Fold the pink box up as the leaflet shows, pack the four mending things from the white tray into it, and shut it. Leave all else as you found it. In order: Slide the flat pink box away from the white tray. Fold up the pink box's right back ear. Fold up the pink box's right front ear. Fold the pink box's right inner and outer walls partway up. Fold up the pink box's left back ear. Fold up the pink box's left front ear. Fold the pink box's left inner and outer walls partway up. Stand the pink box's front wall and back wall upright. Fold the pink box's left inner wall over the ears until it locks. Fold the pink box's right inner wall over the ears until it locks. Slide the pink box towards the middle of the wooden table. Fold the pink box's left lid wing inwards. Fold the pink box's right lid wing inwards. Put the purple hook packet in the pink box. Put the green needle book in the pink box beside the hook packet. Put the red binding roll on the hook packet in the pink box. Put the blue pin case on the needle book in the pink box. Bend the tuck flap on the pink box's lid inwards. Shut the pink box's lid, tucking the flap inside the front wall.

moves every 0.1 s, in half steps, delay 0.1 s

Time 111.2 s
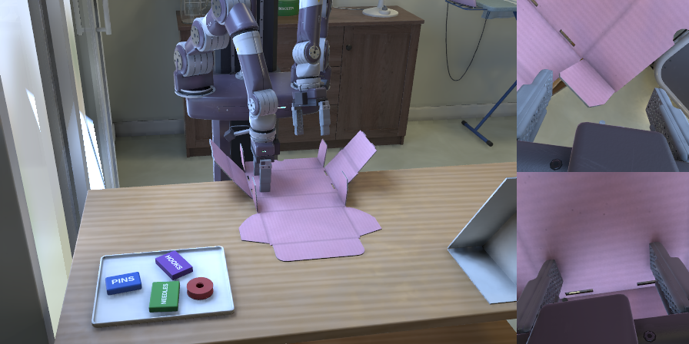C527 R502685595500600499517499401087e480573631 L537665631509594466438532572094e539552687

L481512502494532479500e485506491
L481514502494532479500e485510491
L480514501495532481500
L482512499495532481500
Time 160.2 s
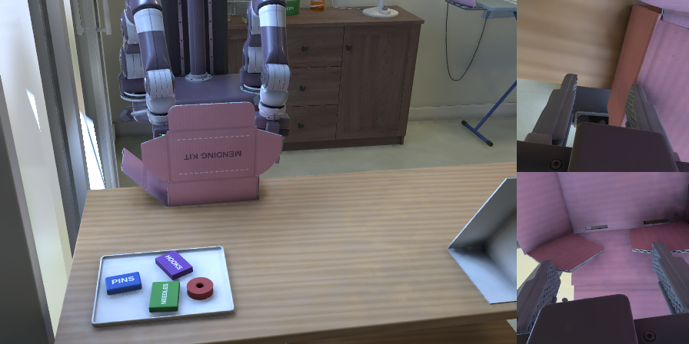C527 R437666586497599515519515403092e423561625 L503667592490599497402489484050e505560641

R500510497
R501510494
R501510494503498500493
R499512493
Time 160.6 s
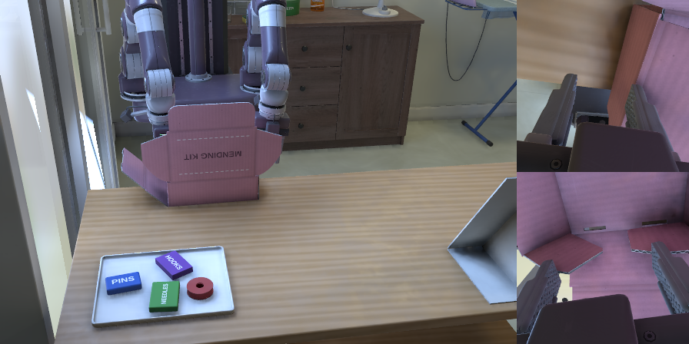C527 R437666586498599513520513403091e423561625 L503667592490599497402490483050e505560641

R501514494503498500494
R504514492497500500500
R505514493497502500493
R505516493497502500500
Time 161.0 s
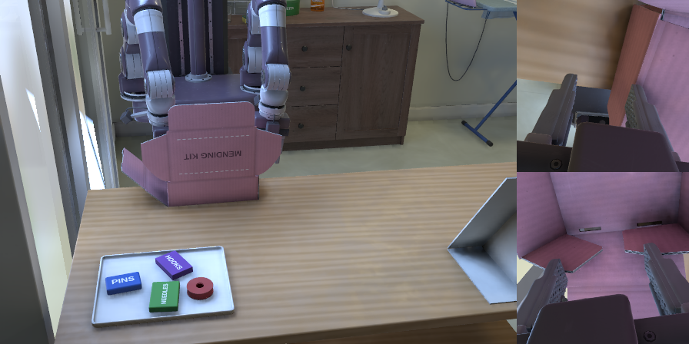C527 R438666584498599512520512403077e424562624 L503667592490599497402490483050e505560641

R503516495497502500494
R503516495496502498500
R505516496493502498494
R505518496493502498500
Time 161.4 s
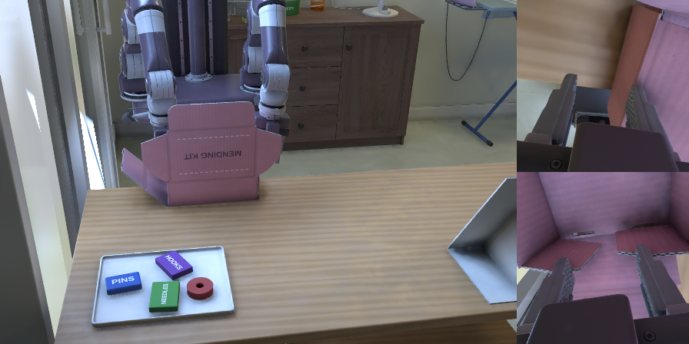C527 R439667583499600508518509402062e424562624 L503667592490599497402490483050e505560641

R503516497492502499495
R502518496492502499500
R502516499493500498492
hold
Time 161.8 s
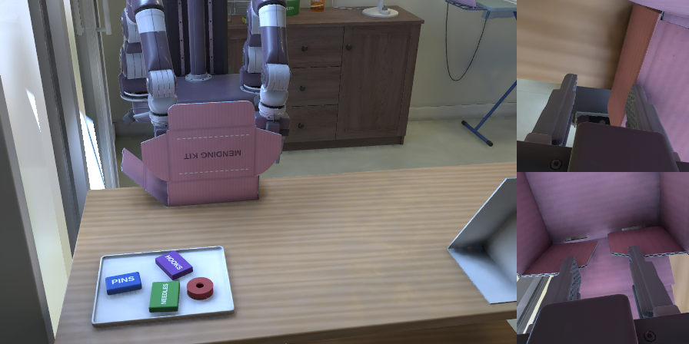C527 R439668581500600501516502401049e424561626 L503667592490599497402490483050e505560641

hold
hold
R498512501498500501500 L496500501
R498514501497500500500 L491492502500500500500
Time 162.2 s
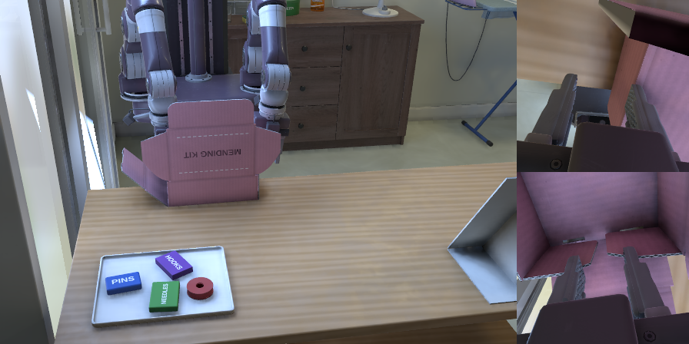C527 R439668581500600500516500401040e424561626 L503667592490599497402490483050e505560641

R500514503496500498500 L477480503495500504500
R498514501496500498500 L464472503491498508509
R495514504497500500500 L461478503492498509500
R497514505 L464492500496500508500
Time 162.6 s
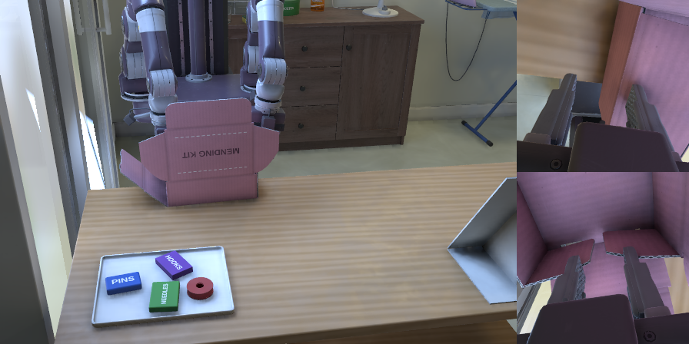C527 R440668581501600496516496401040e424560627 L498663593487599493403486483058e503557645

L468506498501502507500
L472518497505502506500
L478524498505500503500
L483530498506500501500
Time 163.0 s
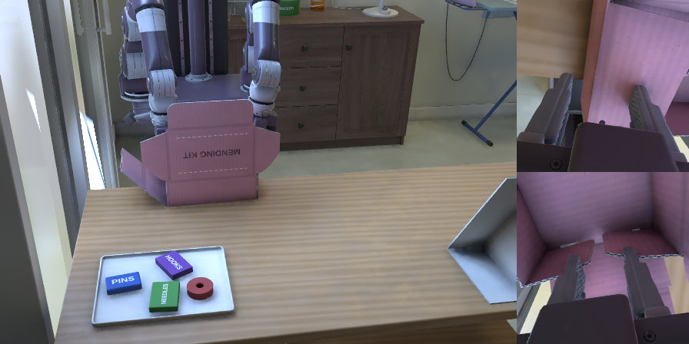C527 R440669581501600495516495401040e424560627 L492666592482598495403481484058e502558644

L490530500506500488503
L493530501505500478497
L496530501504500476500
L501532502504500476496
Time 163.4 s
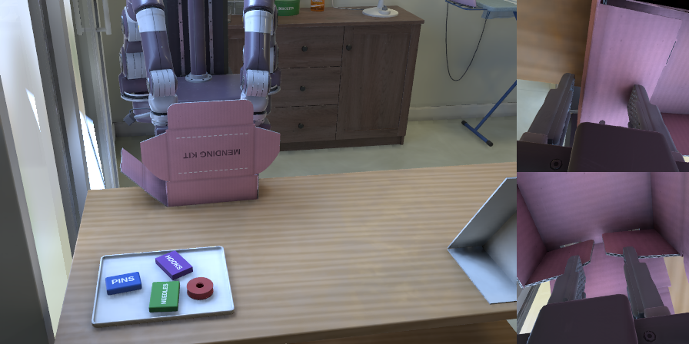C527 R440669581501600495516495401039e424560627 L490672592492600499402492483055e498562639

L504532502502502480500
L507532502502502486500
L510530502503500488497
L511526504503500488491
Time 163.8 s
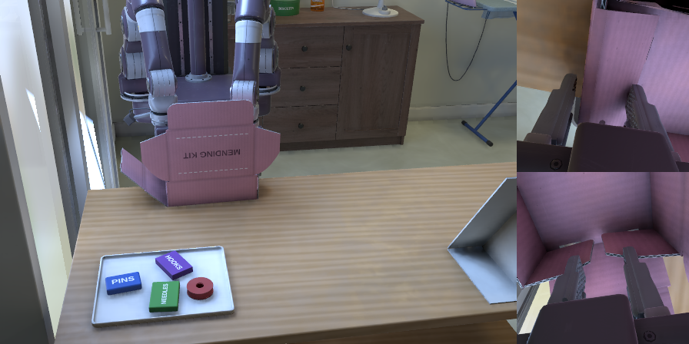C527 R440669581501600495516495401039e424560627 L491679592504600501401504484048e494566635

L512518503501500489500
L514510504499500493482
L514502504500500497500
L517498505500500497490
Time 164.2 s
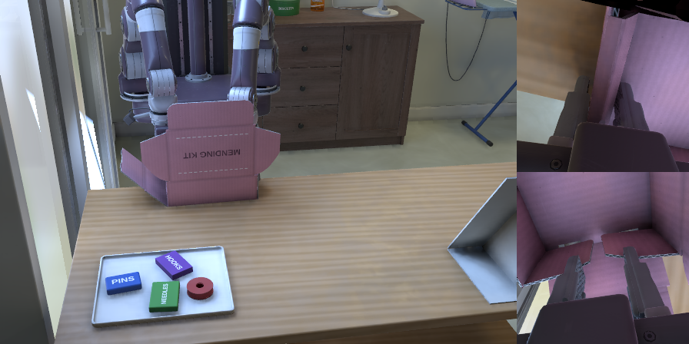C527 R440669581501600495516495401040e424559627 L493682593509600501402509483026e493569633

L514498504500500497490
L505496503500500497491
L504494502500500497492
L504494502502500496492
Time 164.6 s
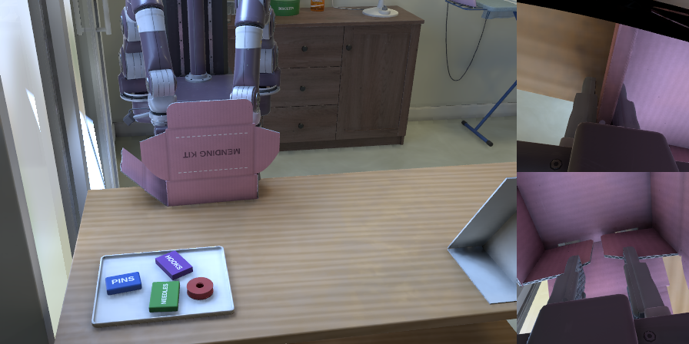C527 R439669581501600495516495401040e424560627 L494681593509600501402509483015e494568633

L505496503502500496493
L505500503501500494493
hold
hold
hold
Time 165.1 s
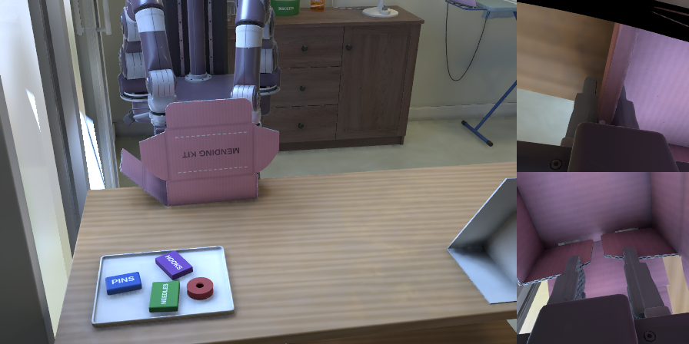C527 R439669581501600495516495401040e424560627 L494681593508600501402508483015e494568633

hold
L505506503500500497507
L505512503
L504516502500500500500
L504518502500500500507
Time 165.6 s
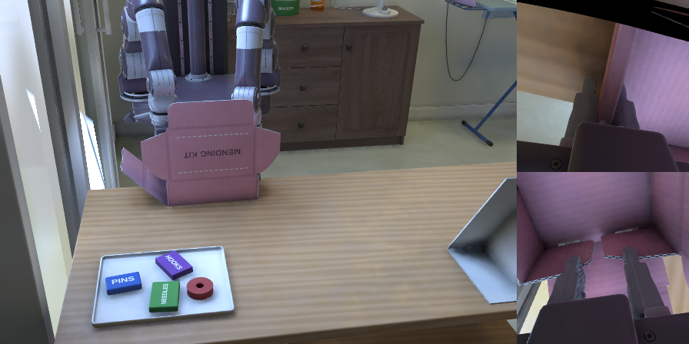C527 R440669581501600495516495401040e424560627 L494682593508600501402508483016e495568633

L504518502500500500500
hold
hold
hold
R495484504501502502500
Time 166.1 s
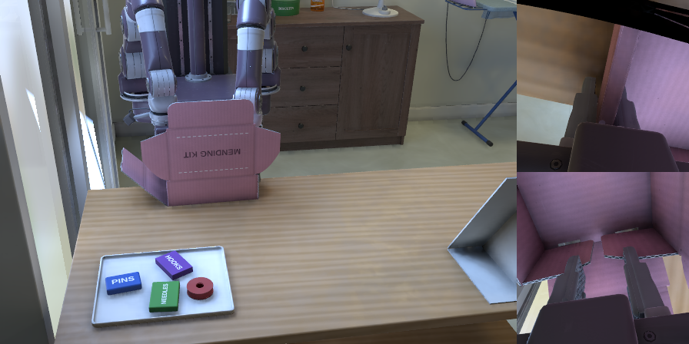C527 R440669581501600495516495401040e424560627 L494683593506600500402506483016e495569632

R491456505500508500500
R483448504495520497500
R475456507492530496500
R469468507491534495500
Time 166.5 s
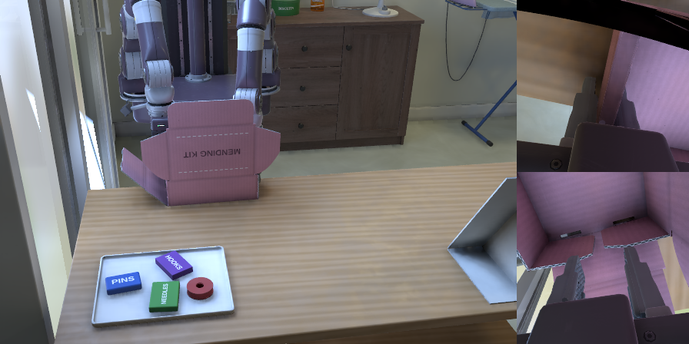C527 R437662582502600494508494401041e421556632 L494683593506600501402506483016e495569632

R468478505491536495517
R470484504493536495500
R471486503493536495500
R469488499495536494500
